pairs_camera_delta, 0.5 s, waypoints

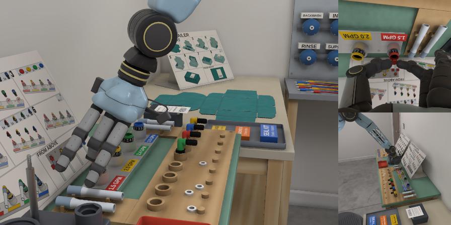R -148 91 818, -42 88 23, -18 17 -97, 10, tips 0 -18 158, 30 108 170, 0 15 160, -30 108 170. Camera 375, 0 -96 -28

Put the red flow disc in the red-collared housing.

position x=+1 y=+7 z=+1 grip=-10 thumb thumb_x=+0 thumb_y=+2 thumb_z=-1 index index_x=+0 index_y=+2 index_z=-1 middle middle_x=+0 middle_y=-3 middle_z=-1 ring ring_x=+0 ring_y=+3 ring_z=-2
